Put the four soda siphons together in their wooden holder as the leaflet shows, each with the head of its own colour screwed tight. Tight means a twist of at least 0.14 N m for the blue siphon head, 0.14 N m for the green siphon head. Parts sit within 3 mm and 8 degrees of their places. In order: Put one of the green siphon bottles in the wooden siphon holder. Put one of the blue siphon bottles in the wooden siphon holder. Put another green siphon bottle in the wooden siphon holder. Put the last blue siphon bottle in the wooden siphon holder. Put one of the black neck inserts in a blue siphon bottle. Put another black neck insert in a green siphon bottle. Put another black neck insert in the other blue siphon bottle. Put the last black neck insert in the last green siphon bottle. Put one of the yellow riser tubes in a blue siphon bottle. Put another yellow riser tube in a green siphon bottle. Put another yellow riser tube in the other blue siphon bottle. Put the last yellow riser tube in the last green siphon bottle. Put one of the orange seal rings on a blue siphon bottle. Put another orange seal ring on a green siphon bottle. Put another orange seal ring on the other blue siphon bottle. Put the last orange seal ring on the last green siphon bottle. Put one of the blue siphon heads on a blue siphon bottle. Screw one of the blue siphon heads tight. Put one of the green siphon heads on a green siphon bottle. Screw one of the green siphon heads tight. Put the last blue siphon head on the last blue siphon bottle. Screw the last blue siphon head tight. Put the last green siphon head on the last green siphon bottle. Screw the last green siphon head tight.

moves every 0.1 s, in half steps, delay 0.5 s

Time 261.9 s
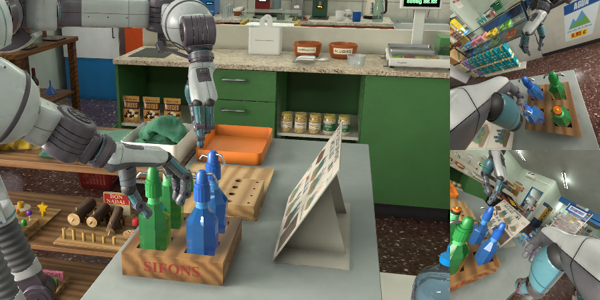C518 R467620529530595513587468538050t522523653i530593654m506593654e347516462 L480607613492598520469479593000t532411623i530384656m507443640e447546736

L498538503t501496493m500505489e498512503
L497554505m500502492e497526505
L496562510m500500494e494532510
L492546528i500499500m500499494
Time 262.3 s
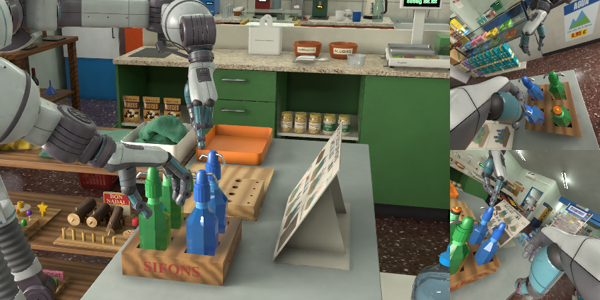C518 R467620529530595513587468538050t522523653i530593654m506593654e347516462 L480607613492598520469479593000t535402618i530372654m507458623e447546736

L492522550m500499495
L507508564m500498495
L528502561t501496494m500498495
L550500541m500498495
